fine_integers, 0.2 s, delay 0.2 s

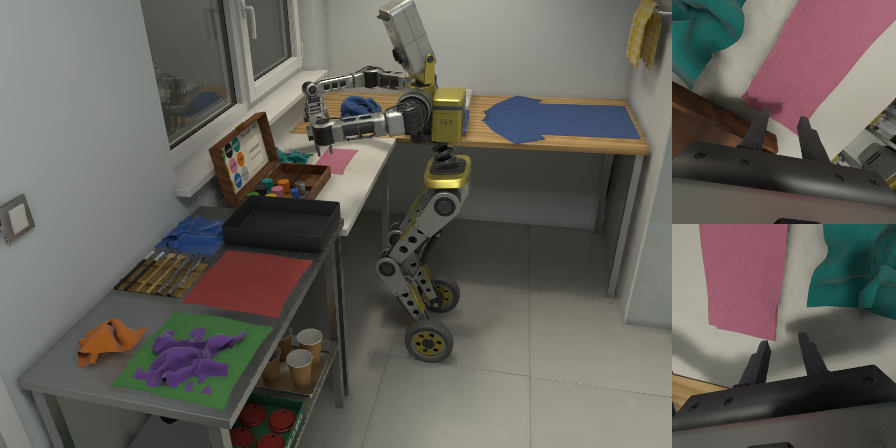R 518 -214 79, -15 2 -99, 92 37 -14, 40. L 433 -3 82, -10 -11 -99, -92 -37 13, 40. Base. Camera -242 2148 959, 25 -84 -48, -96 -26 -5
51762,-21435,7892,-16930,-24803,1108,3999,43330,-258,8227,24855,-16700,-292,4000,0,0,0

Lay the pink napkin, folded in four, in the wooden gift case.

52422,-19170,8093,-13335,-26892,527,3999,39511,-2269,8404,27041,-13179,859,4000,-15,0,0
